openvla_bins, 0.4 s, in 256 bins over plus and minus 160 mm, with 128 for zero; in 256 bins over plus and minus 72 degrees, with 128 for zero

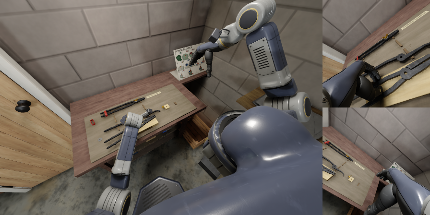R 181 -183 506, 0 64 77, -51 -66 55, 96, tips 15 -12 123, 21 106 124, 4 106 125, -13 107 122, -28 104 102. L -184 116 700, -1 64 77, 62 61 -50, 18, tips 15 -28 124, 24 -61 125, 7 -60 126, -10 -43 56, -22 -41 51. Base. Camera 668, 0 -64 -77

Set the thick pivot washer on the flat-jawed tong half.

128 128 128 128 128 128 255 128 128 128 128 128 128 128 128 128 128 128 128 128 128 128 128 112 109 128 128 128 0 128 120 126 127 130 127 127 131 127 128 129 129 128 129 130 128 128 128
